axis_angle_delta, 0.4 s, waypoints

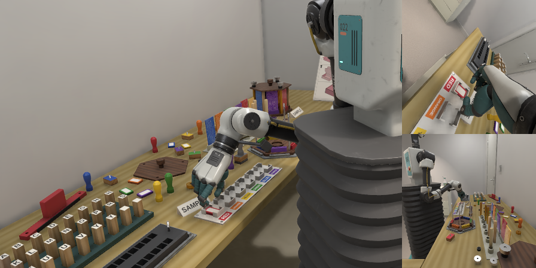R 345 -206 37, 19 -17 -97, 68 73 0, 23, tips 16 20 107, 17 73 107, 6 43 74, -9 40 65, -22 40 58. Base. Camera 495 740 546, -14 -94 -32, -98 18 -10

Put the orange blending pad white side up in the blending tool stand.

position: 0.8 -1.2 0.4; rotation: 0.13 0.16 -0.98 3.6; gripper: 2.9; thumb: -0.1 -0.7 0.3; index: -0.1 0.7 0.3; middle: 0.0 0.0 0.0; ring: 0.0 0.0 0.0; little: 0.1 -0.1 0.1
base: 0.0 0.0 0.0
